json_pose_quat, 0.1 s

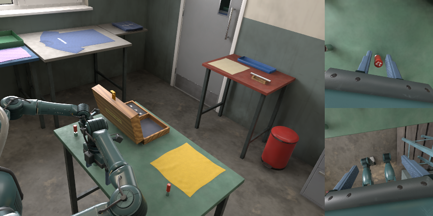R 405 -97 231, 0 0 -100, 0 -100 0, 110. L 632 260 54, 27 2 -96, 9 -100 0, 35. Base. Camera -12 -704 988, 66 53 -53, 67 -74 10
{"right": {"position": [0.405, -0.097, 0.231], "rotation": [0.000, -1.000, 0.000, 0.000], "gripper": 0.110}, "left": {"position": [0.632, 0.260, 0.054], "rotation": [0.006, -0.990, -0.042, -0.135], "gripper": 0.035}, "base": [0.000, 0.000, 0.000]}

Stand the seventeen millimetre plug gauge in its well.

{"left": {"gripper": 0.009}}
